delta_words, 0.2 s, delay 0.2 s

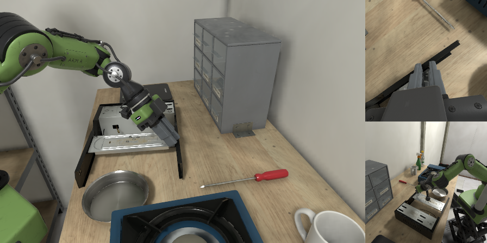R -38 397 537, 60 77 -22, -35 0 -94, 13. Camera 1335, -1 54 84, 100 2 0

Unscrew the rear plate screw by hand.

R right 0 cw 2
